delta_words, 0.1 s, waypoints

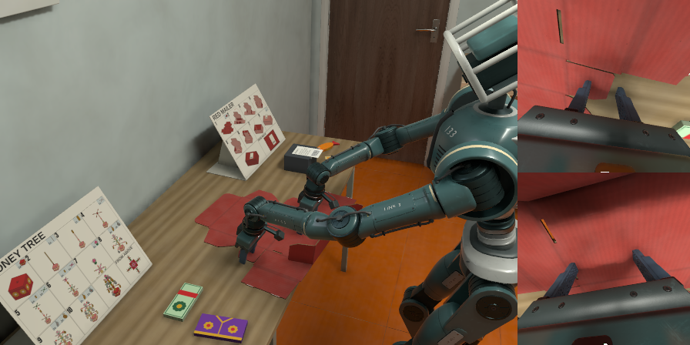R 136 967 1339, -15 98 8, -48 0 -88, 100. L -68 967 1174, -18 97 19, -50 7 -86, 45. Base. Camera 1763, -2 49 87, 100 3 0

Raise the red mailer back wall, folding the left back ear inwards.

R right 4 down 21 away 3 tipright 1 open 1 L right 5 down 4 away 12 tipaway 0 close 1 B499500500
